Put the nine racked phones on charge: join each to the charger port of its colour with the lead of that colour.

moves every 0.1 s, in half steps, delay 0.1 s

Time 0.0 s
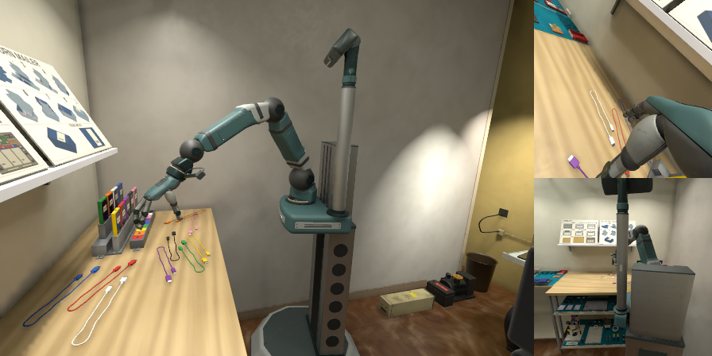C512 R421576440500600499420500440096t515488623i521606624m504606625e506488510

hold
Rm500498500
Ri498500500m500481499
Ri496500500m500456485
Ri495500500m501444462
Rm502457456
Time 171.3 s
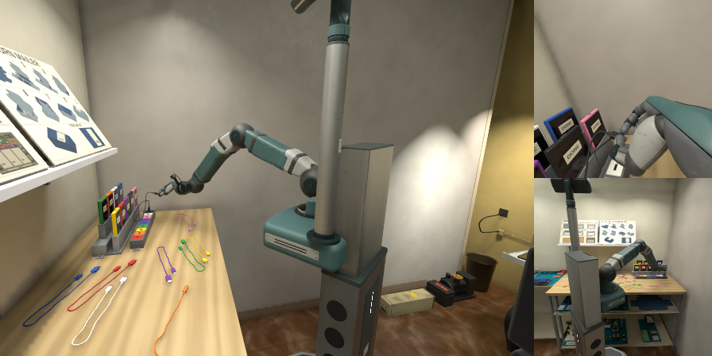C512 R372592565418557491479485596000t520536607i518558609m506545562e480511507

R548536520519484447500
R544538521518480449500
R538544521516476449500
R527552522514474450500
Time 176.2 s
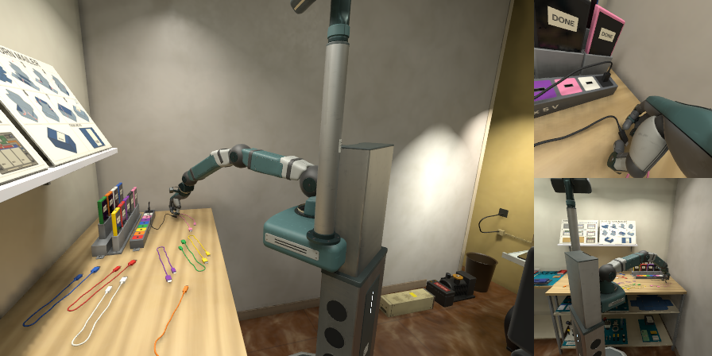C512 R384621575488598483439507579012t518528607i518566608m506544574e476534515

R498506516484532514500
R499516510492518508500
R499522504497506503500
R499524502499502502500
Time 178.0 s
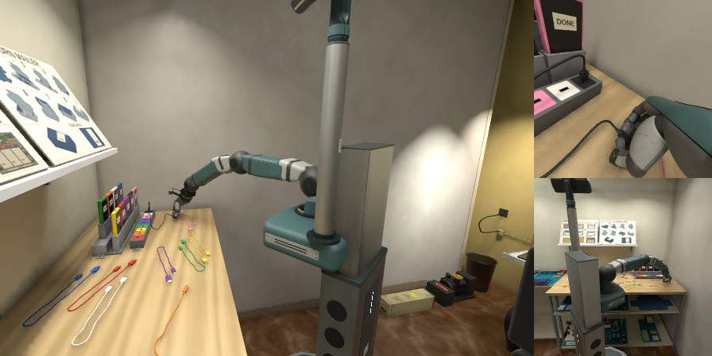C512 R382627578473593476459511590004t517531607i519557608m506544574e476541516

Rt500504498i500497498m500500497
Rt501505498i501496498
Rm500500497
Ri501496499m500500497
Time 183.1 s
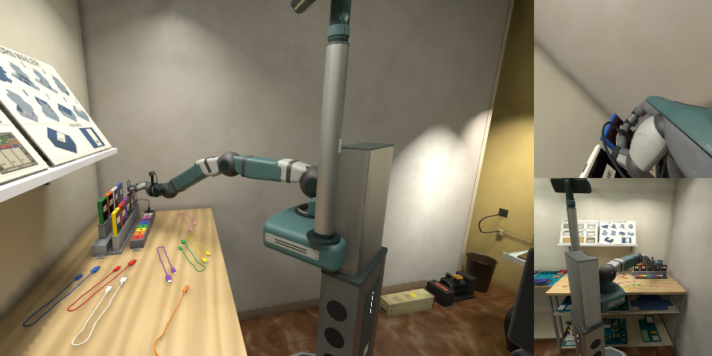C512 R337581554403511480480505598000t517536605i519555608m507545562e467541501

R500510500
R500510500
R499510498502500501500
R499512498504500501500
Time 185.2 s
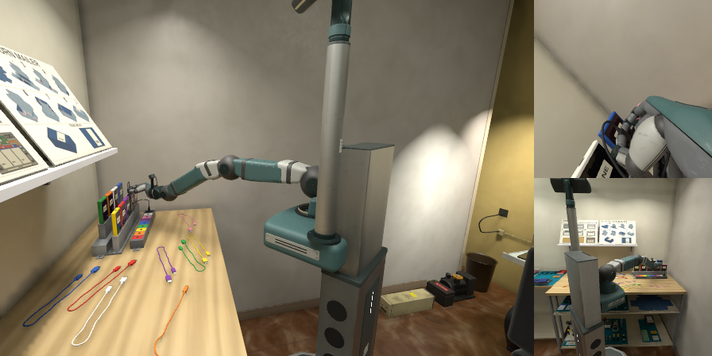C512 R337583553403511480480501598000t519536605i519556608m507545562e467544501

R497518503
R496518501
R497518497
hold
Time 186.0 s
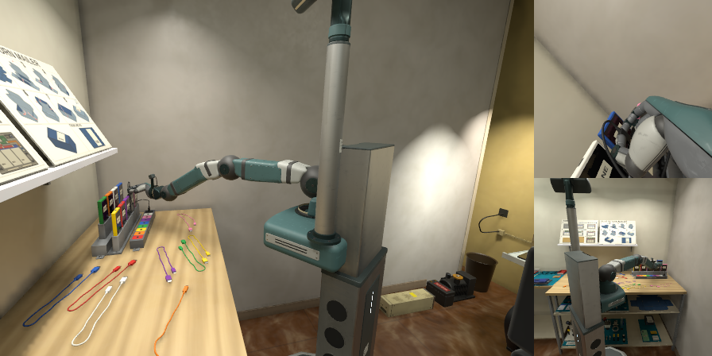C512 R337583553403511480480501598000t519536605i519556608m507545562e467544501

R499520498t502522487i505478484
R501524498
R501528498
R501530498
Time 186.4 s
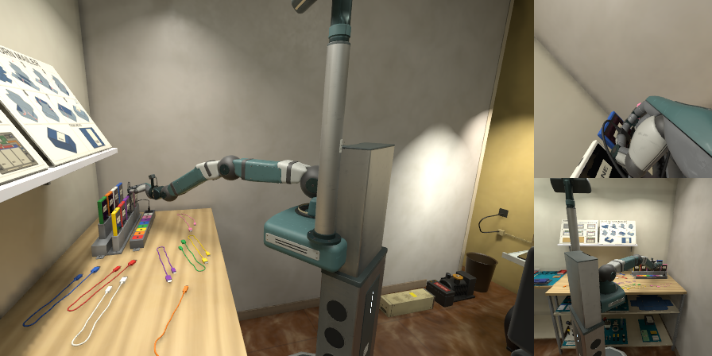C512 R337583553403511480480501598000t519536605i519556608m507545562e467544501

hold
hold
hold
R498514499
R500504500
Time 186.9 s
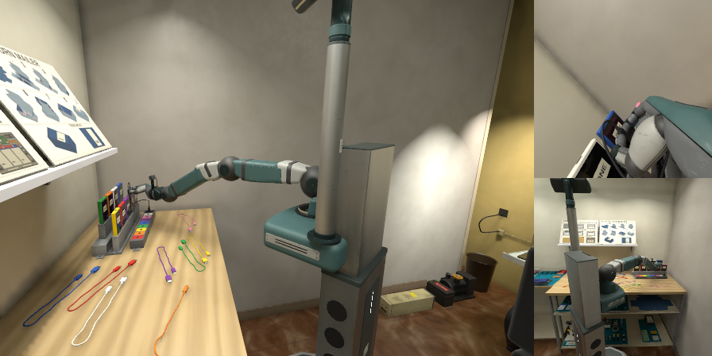C512 R337584553403511480480501598000t519536605i519556608m507545562e467545501

R500498500
R500494500
Rt502516491i504484488m500499503
Rt501505498i501496496m500498507
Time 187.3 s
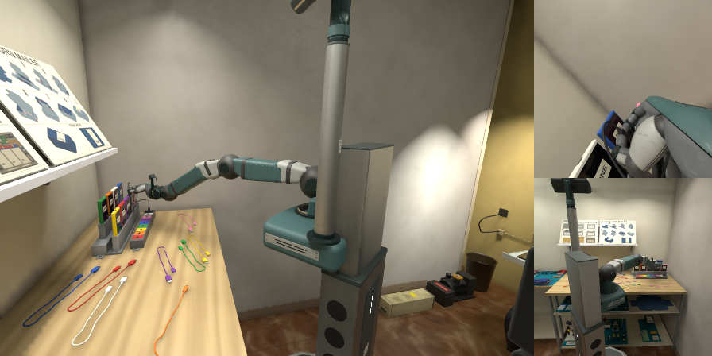C512 R337583553403512480480502598000t518536605i518556609m507545562e467543501

Rt500496502i499505499m500500508
Rt500495502i499506499m500499508
Rt500495502i499505499m500500505
Rt500496501i500503500
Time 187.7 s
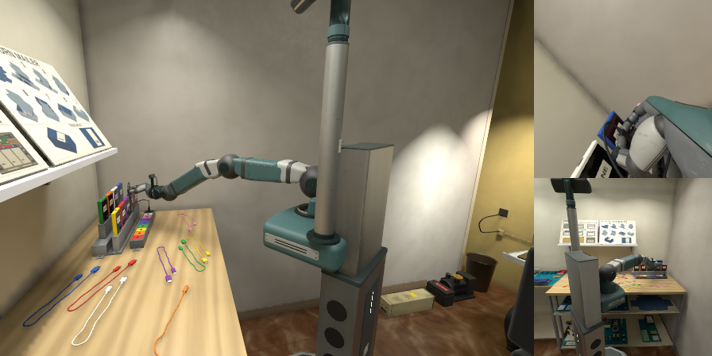C512 R337583553403512480480502598004t517533607i518561608m507543572e467543501

R500500500t500499500i500501500m500501502
R504498501t500496499i500503500
R522492504500502500500t500497499
R543484510500504500500
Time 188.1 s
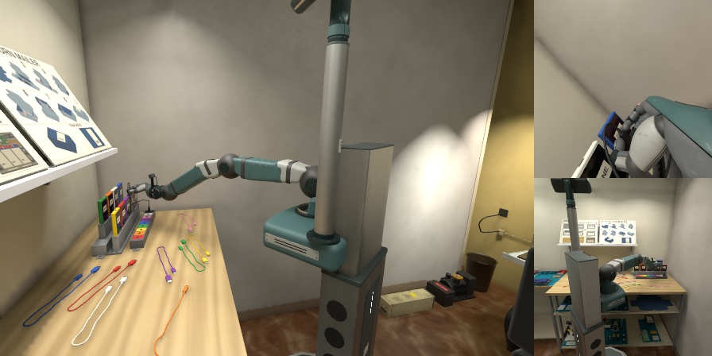C512 R338583553403512480480502598008t517530607i518564608m507544574e467542501

R561478513500504500500
R571478514500506500500
R583480515500508500500
R593484518500508500500
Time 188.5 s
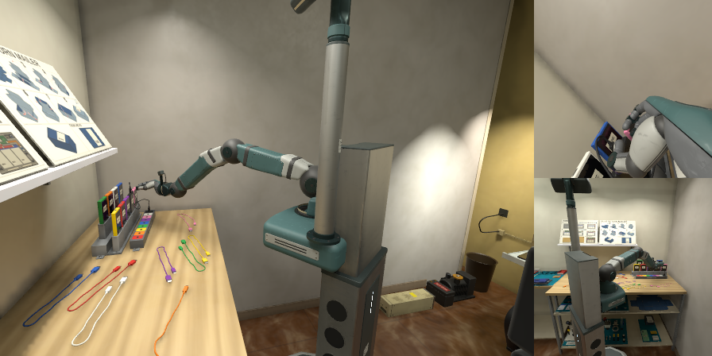C512 R352578557402511484484502599012t518528606i518566608m507544574e473521503

R601486518500510500500
R600488515500510500500
R586490512500508500500
R565492506500506500500
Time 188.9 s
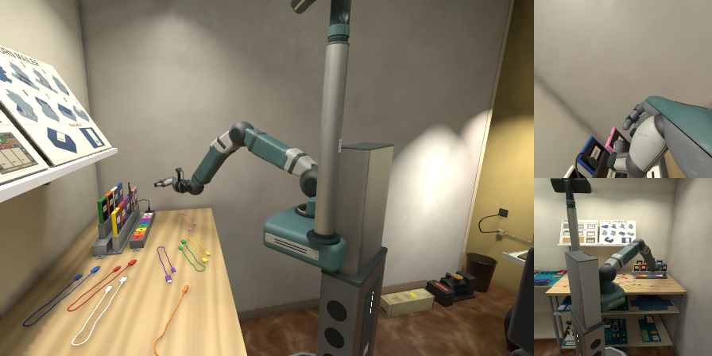C512 R373575561401511491491502600012t518528606i518566608m507544574e481507505

R534496503
R510498501
hold
hold
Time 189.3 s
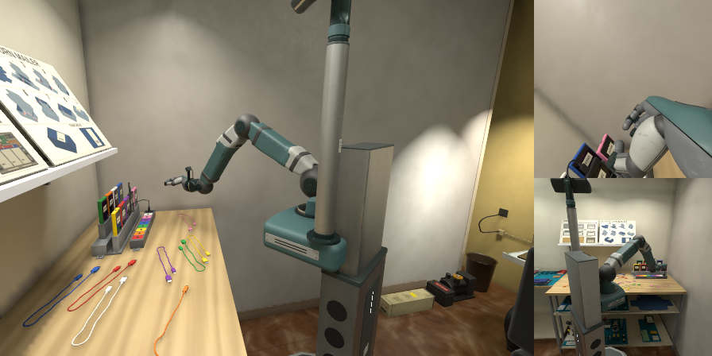C512 R380574561401511493493502600012t518528606i518566608m507544574e483504505

R493508473505496491500t499497500i499503500
R486514444509490482500
R481518418513484475500t500498500
R479522403517480469500
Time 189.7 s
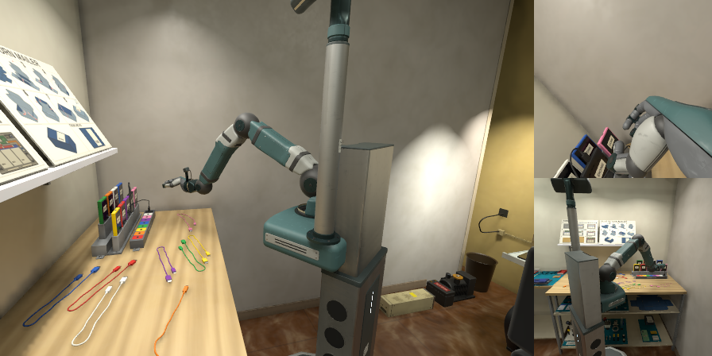C512 R378576553403520489488498599016t517526606i517568608m507544574e482502501

R479524397519478470500
R482524393521476470500
R486524392521474469500
R488524393521474470500
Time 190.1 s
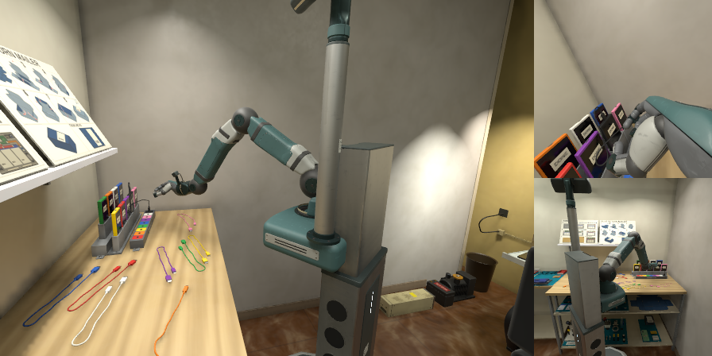C512 R375582534411541479473489596016t517526606i517569608m507544574e481498494

R493526392523472471500
R495526393523470471500
R499526392523470471500
R501524390524468473500
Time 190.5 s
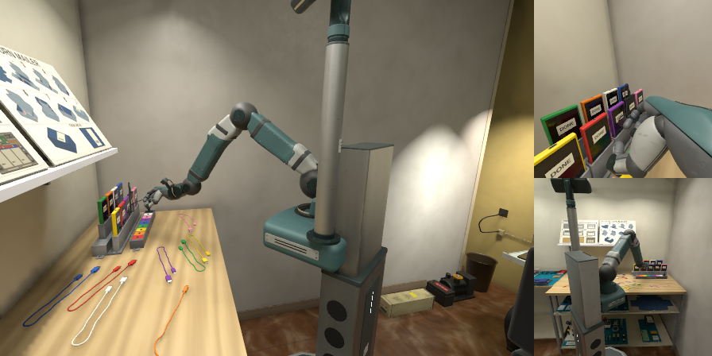C512 R374589508430566471448482584016t517526606i517569608m507544574e481494483

R505526391524466473500
R510528391524466473500
R514528390525464476500
R516528392525462476500
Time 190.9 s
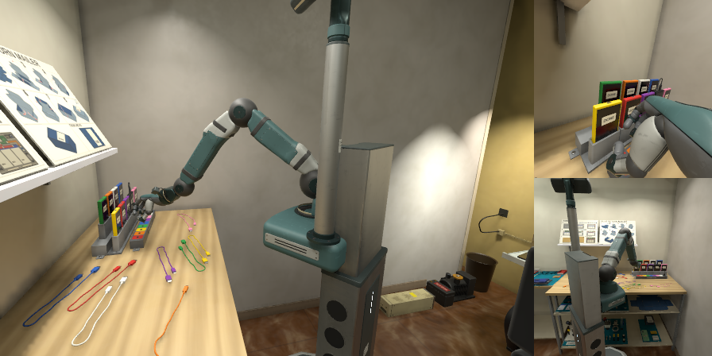C512 R376595488450581470428481567016t517526606i517569608m507544574e481492477

R519528393525460476500
R524530392525458478500
R528530392525458478500
R531530395525456478500
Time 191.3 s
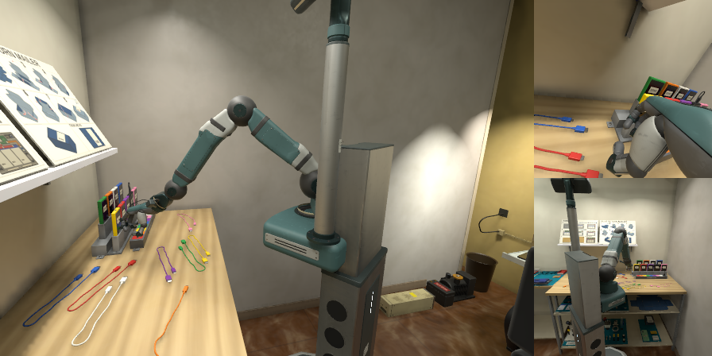C512 R381602466473593476409484539016t517526606i517569608m507544574e480492468

R535532396526454480500
R538534401526454482500
R534536416521460485500
R528540435516470488500
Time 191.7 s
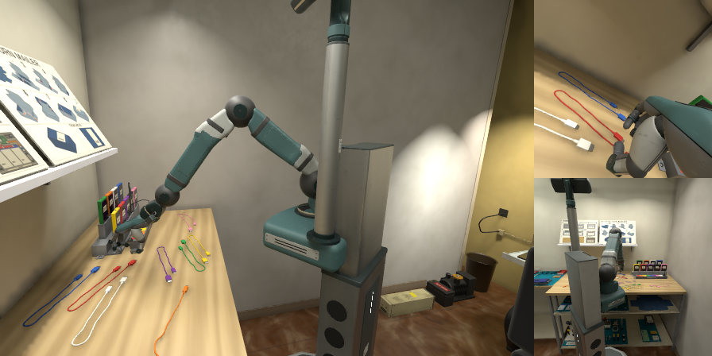C512 R391610443496600491400496500016t517526606i517569608m507544574e479493457

R517548461508484492500
R507550483
R502532494500500500500
R501510498
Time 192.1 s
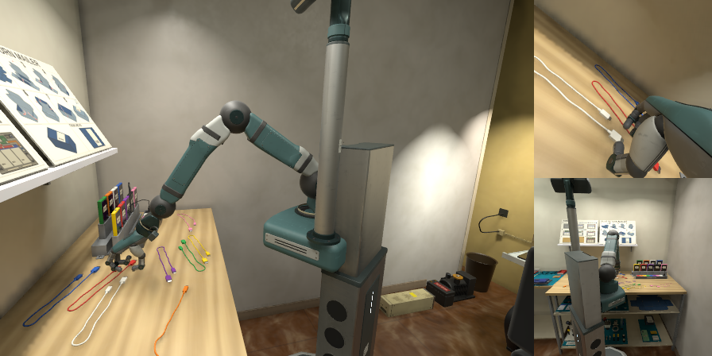C512 R394619437501600497401501489016t517526606i517569608m507544574e476498454

hold
hold
hold
R490510499502498501500t500501500i500499500
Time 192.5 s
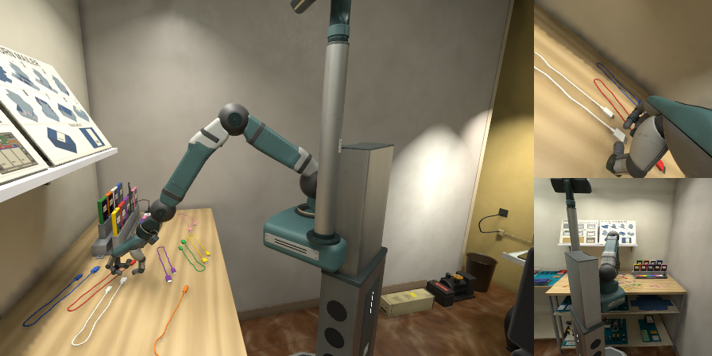C512 R394621436501600496401501489016t517526606i517569608m507544574e475499454

R480520497504496501500t500503500i501497499m500500498
R483524495502496501500t500501500i500499500m500499500
R488524497502498501500t500503499i500497499m500500499
R494522498t500499500i499500500m500500501
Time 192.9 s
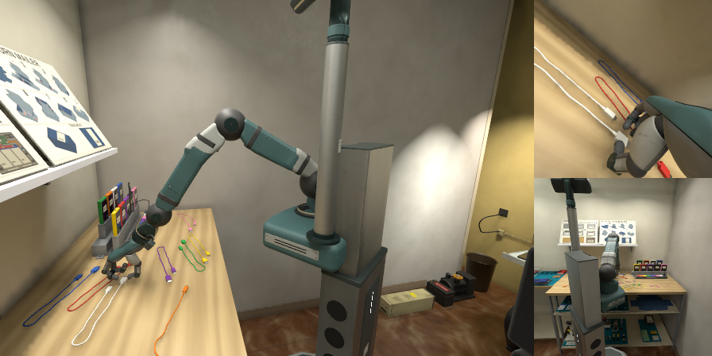C512 R390625436501600498401500486013t517527606i517567607m507543574e472504453

R498520501t500501500i500498500m500500499
R500512500t500501501i500498501m500500501
R502504501t500501500i500499500m499500500
R504504501500500500500t500503499i500497499m500500497
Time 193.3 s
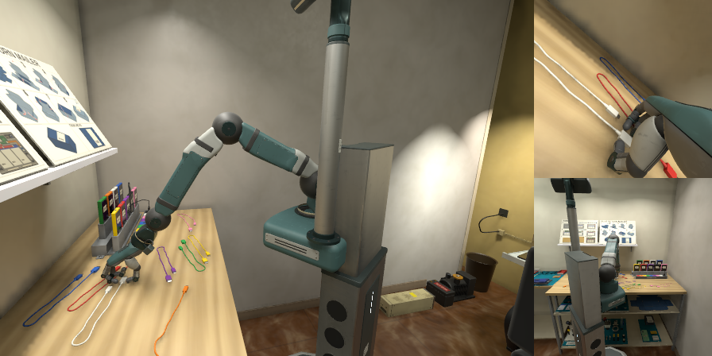C512 R390628436500600498401500486011t517528606i518565607m506544574e471505453

Rt501504499i501496499
R502504501m500500497
Rm500500497
Rt500502500i500498500m500500497
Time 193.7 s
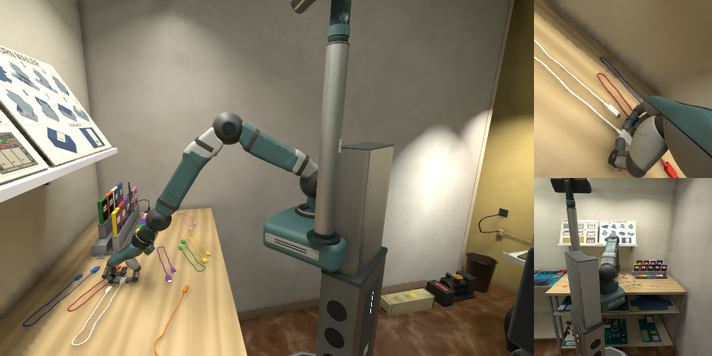C512 R390628436500600498401500486006t518532605i518562606m506544570e471505453

Rt500502500i500498500m500500497
Ri500497500m500500497
Rt500502500m500500497
R502500501t500503500i500497500m500500497
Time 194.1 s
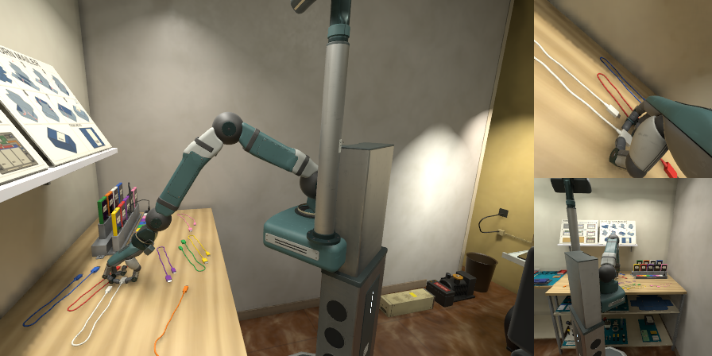C512 R390628436500600498401500486005t518533605i518561606m506544566e471505453

R502498501t500503499m500500497
Ri500496499m500501498
Rt501504499i501496499
hold
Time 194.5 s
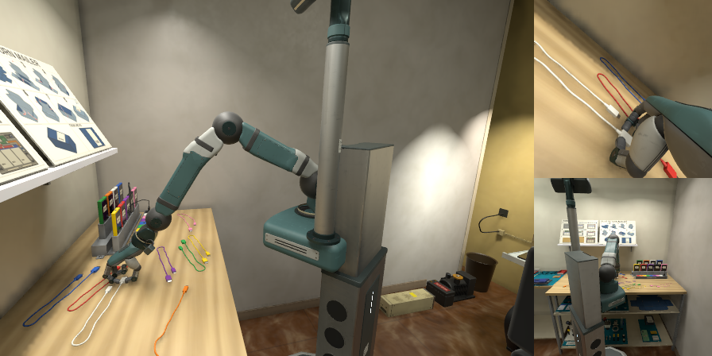C512 R390628436500600498401500486004t518533606i518560607m506544563e471505453

hold
hold
R500502500508488502500t500503499
R500502500517476505500t500502499i500497499m500500501
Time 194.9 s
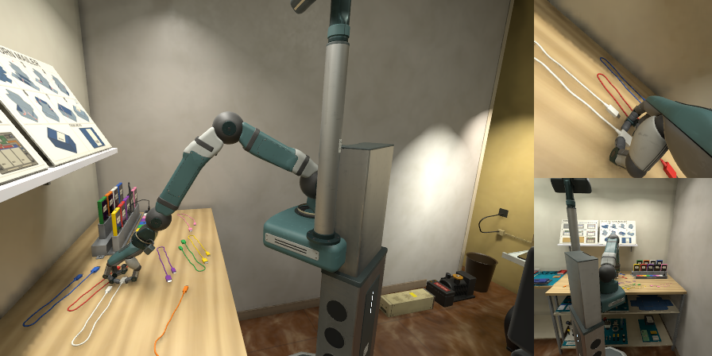C512 R390627436500600499401500485004t518533606i519560607m506545563e471505453

R500502500523468506500i500498499m500500502
R501504498525464507500t500501499m500500503
R501504498526464509500m500499503
R501504498526464511500m500499503
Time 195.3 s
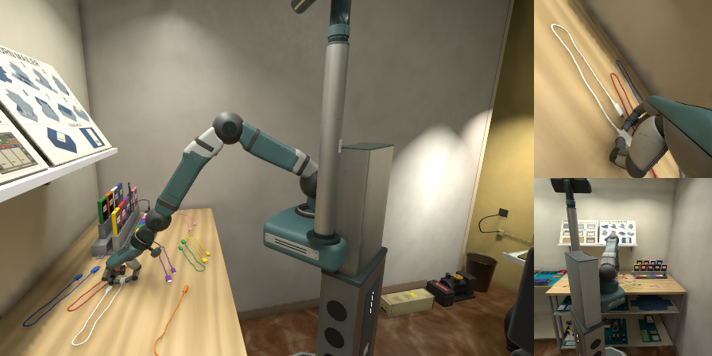C512 R390627436491598517409499459004t518533606i518560607m506544566e471505452

R500504500527464514500i500499500
R502504501527464516500t499501500m500500502
R502504501526466518500
R502504499526468520500m500500502
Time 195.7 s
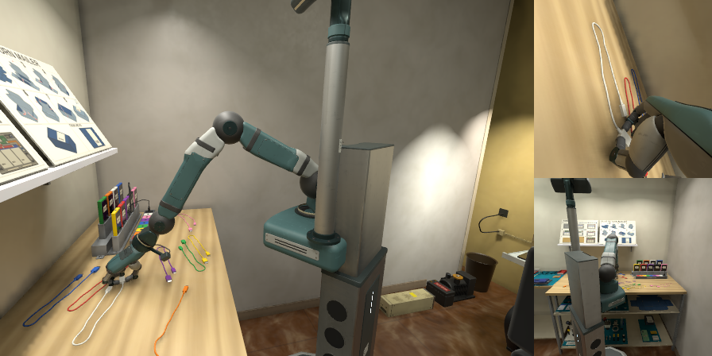C512 R389627436474591531422499437004t518533606i518561607m506544568e472505451

R502504499524472519500
R502504501519478516500
R501504502510488509500
hold
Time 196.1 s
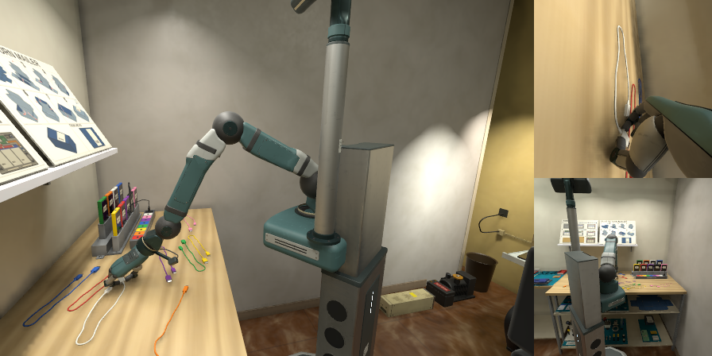C512 R389626436459583537433500426004t517533606i518561607m506543569e472505450

hold
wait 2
R500504500505494505500
R500504500509490511500
R502506501511488513500
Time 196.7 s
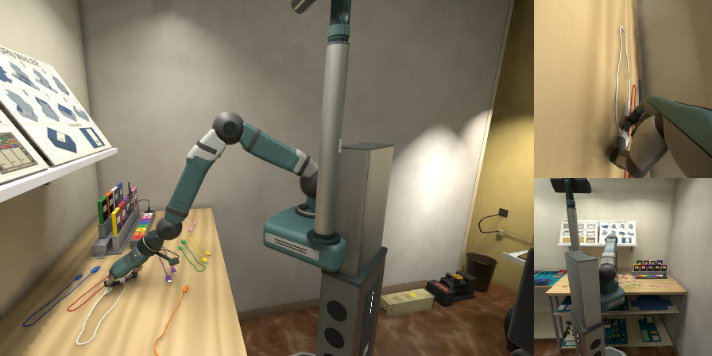C512 R389626436455581538435500424004t517533606i518561607m506543569e472506450

R502506501513488514500
R502506501511490511500
R502506501508492508500
R502506501505496505500
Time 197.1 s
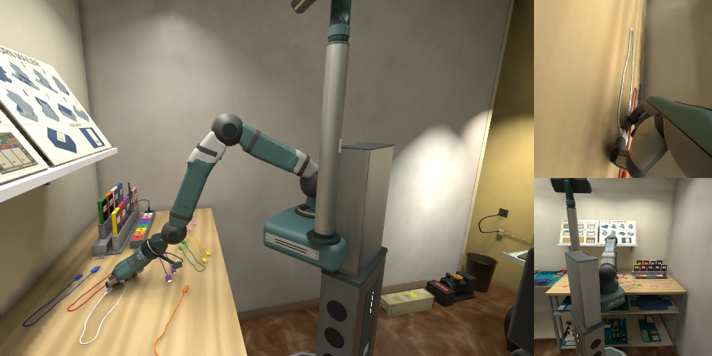C512 R388626436446574539441499419004t517533606i518561607m506543569e471506449

hold
hold
R501506502502498499500
hold
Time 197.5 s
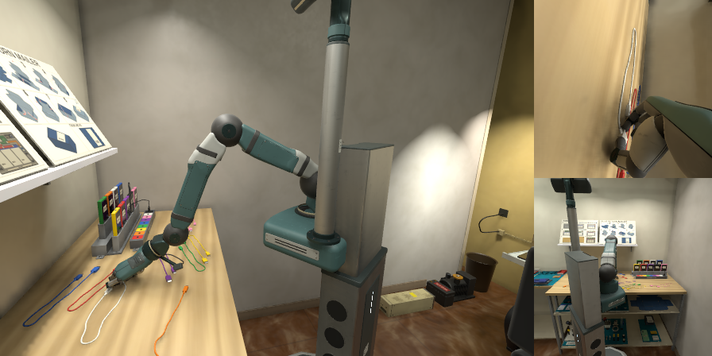C512 R388626436443572540442499418004t517533606i518561607m506543569e471507449

hold
Rt501502500i501497499m500500501
Rt501506498i501493497m500501500
Rt501511495i502488494m500500498
R502502501t502514493i503487493m500500497
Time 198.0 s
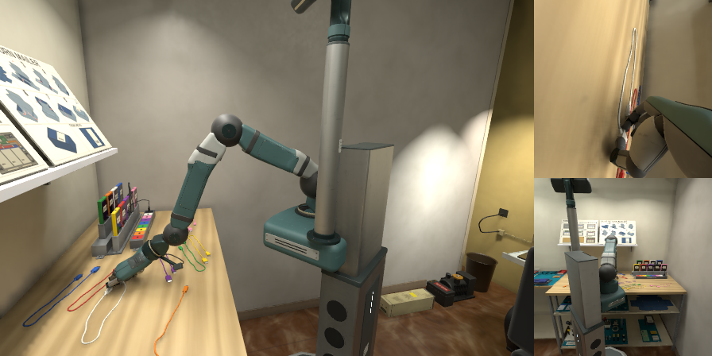C512 R388626436443572540442499418004t517533606i518560607m506544570e471507449

R502482501m500500497
R501458502i503487493m500500497
R501436502m500500497
R506422502m500500497
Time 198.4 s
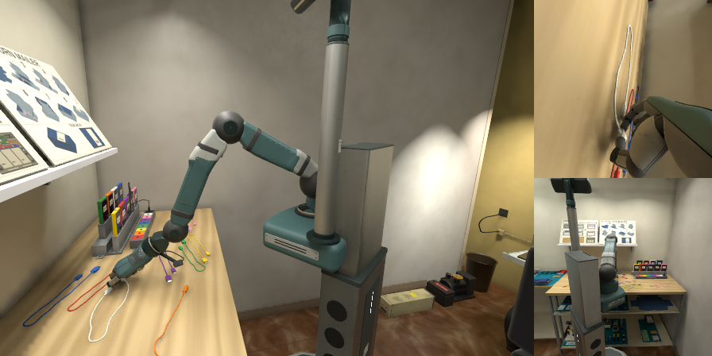C512 R388620436443572540443500418003t517534606i523559607m506544566e475501450

R515410500499502498500
R523402500497502495500
R529396500495502495500t503514492i497487492m500501499
R531394500495504495500
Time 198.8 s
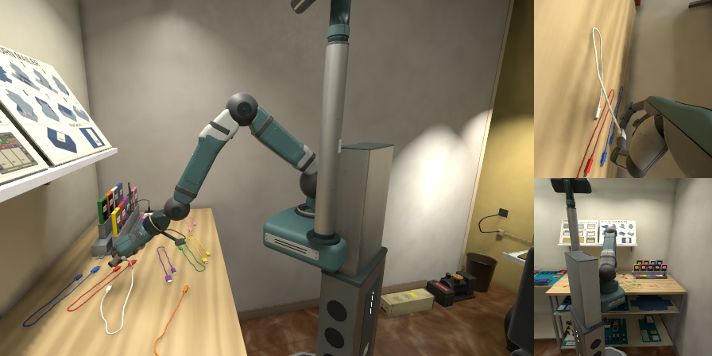C512 R392600436445574539442500419003t517534606i524559608m506544563e488485452

R531396502495504495500
R528396506497502495500
R525396509497504495500
R522394512497504495500t505513493i493488492
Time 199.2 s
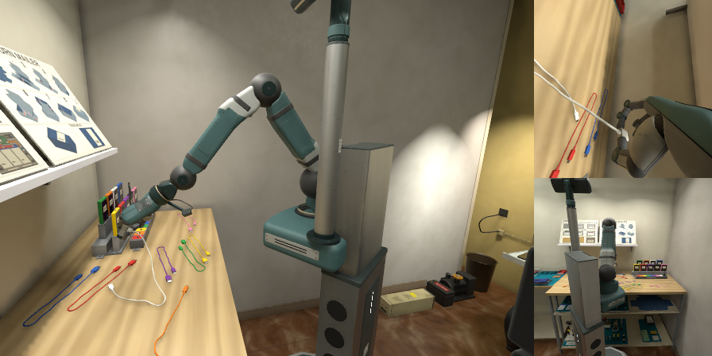C512 R399578437448576538440500420001t516535605i528558607m506545563e505473456

R519396516499504496500
R516394517499504498500
R513394520499506498500t504513494i500487492
R510394525499506498500
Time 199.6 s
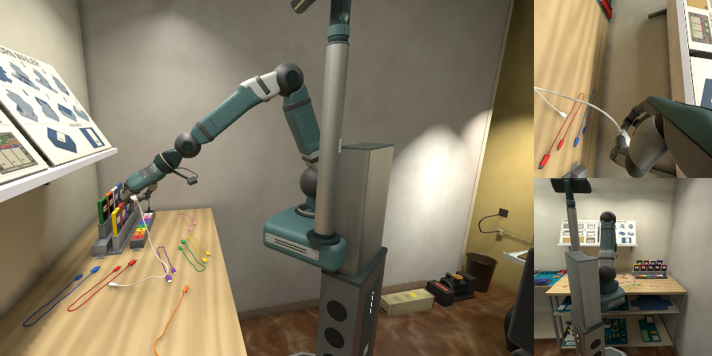C512 R403558439451578539438500421002t520535606i519560607m506545563e517468459

R507396529500506500500
R506396531500506500500
R506396531500506500500
R504398532500506500500
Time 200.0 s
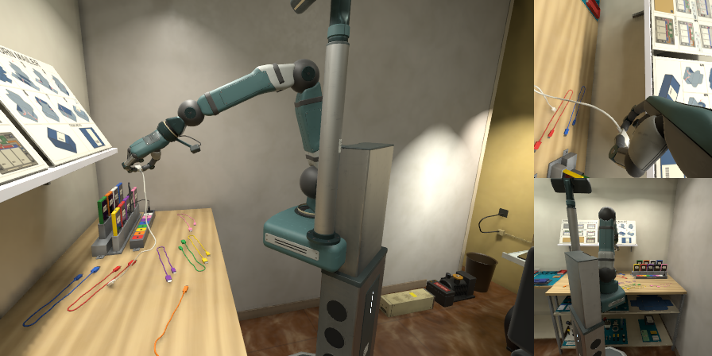C512 R405535444453579540435500424002t520535606i520560608m506545563e529465462

R497402541500508500500
R487408553500510500500
R475426568499514502500
R463446581501516502500
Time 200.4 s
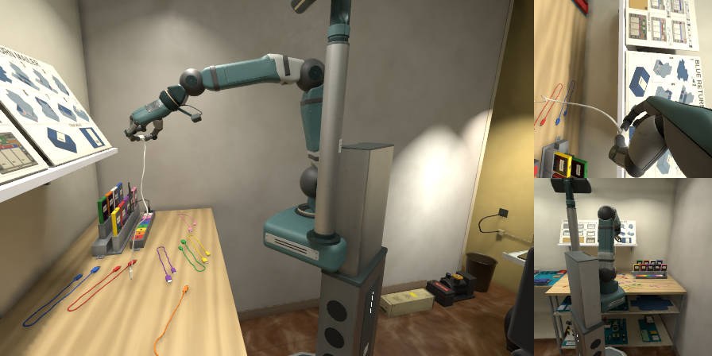C512 R404514453455579543430500428002t520535606i520560608m506545563e533464464

R456468591501518502500
R452486599501520504500
R453496601500520506500
R457498602501518504500
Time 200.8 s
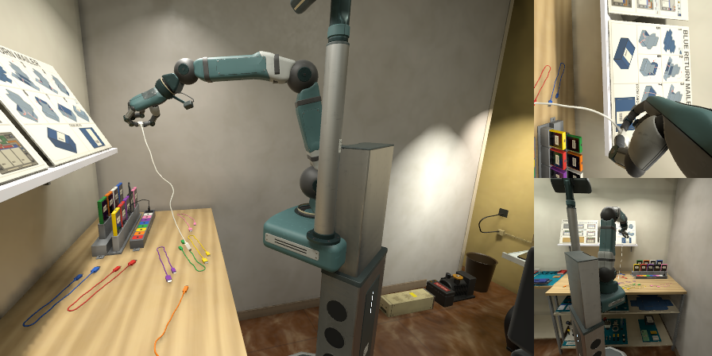C512 R394506474461578549421498439002t520535606i520560608m506545563e523466466

R463500604501518504500
R466500607503518505500
R469500610503518505500
R474500609501518504500
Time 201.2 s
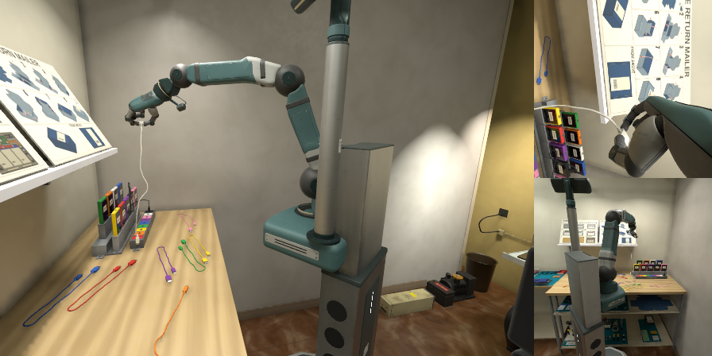C512 R387505493465577554414496449002t520535606i520560608m506545563e516468469

R480500611501518504500
R484500610503516505500
R488500611503516505500
R490500609501516504500
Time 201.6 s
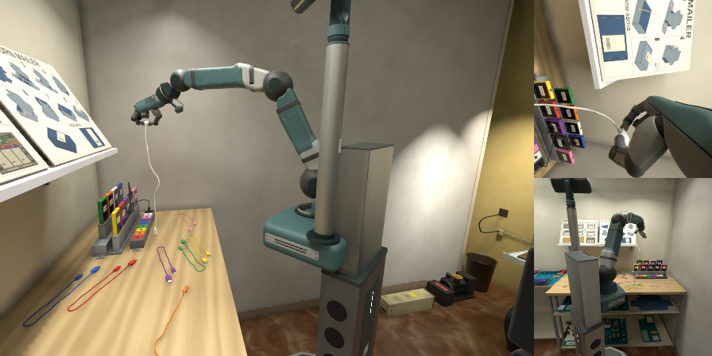C512 R382505519471575559408494462002t520535606i520560608m506545563e507473477

R494500610501516502500
R498500612503516503500
R502500611503516505500
R507500610501516504500
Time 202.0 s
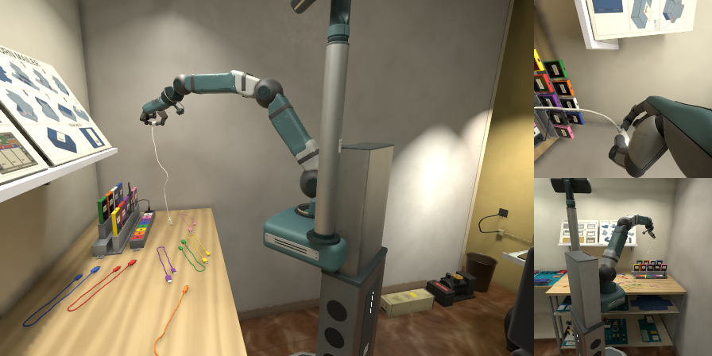C512 R381505540476574562404492472002t520535606i520560608m506545563e501477483

R511500609501516502500
R513500610503516503500t501512494i501487491
R517498611503516503500
R520498607503514503500
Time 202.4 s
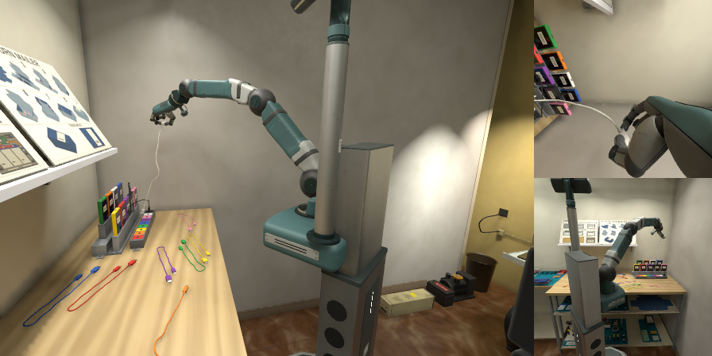C512 R383505566483573566402490485003t520535606i520560607m506545563e494486495

R522500600503514503500
R523500589503512503500
R520500570501510502500
R517500552501508502500
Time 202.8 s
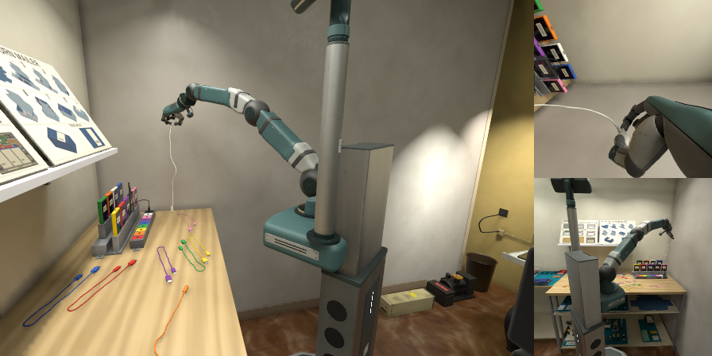C512 R387505584487572568401489494003t520535606i520560607m506545563e491493503

R510500530
hold
hold
hold
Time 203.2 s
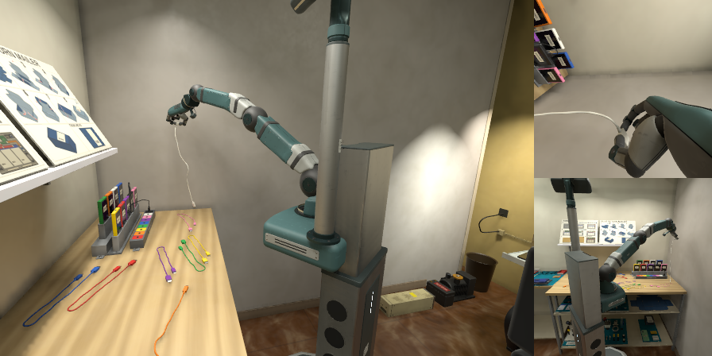C512 R389505591489571569401488497003t520535606i520560607m506545563e490497507

hold
hold
hold
hold
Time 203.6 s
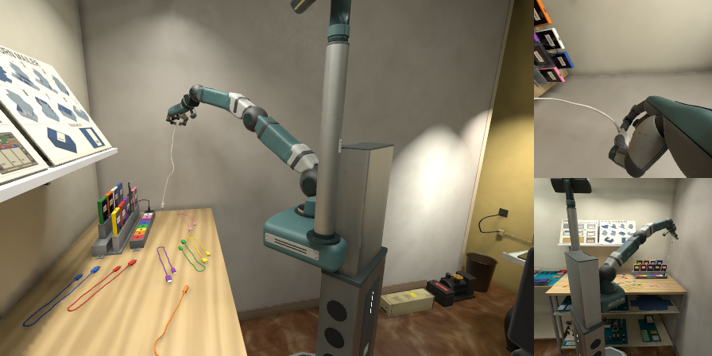C512 R389505591489571569401488497003t520535606i520560607m506545563e490497507

hold
hold
hold
hold
